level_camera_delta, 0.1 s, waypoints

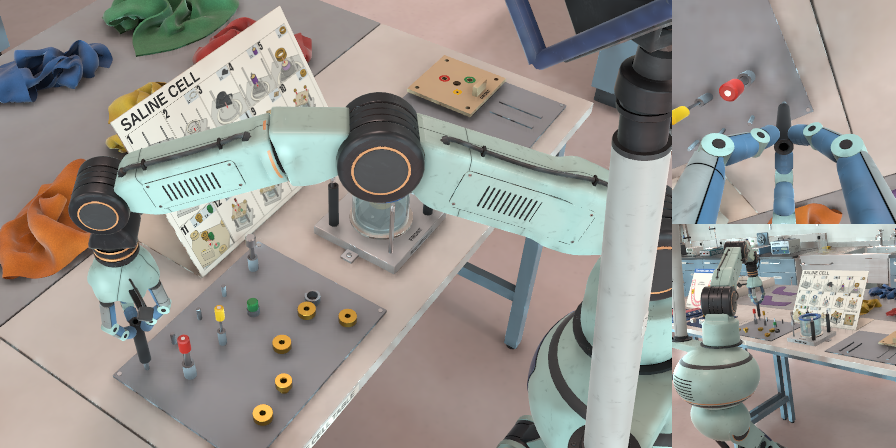R -295 988 799, -1 100 0, -100 -1 1, 12, tips 0 -13 146, 12 6 146, -13 8 146. Base. Camera 1100, 0 70 71, 100 1 0

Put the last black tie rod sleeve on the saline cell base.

R544436526500501499488t500510495i487494493m514492492 B500500500
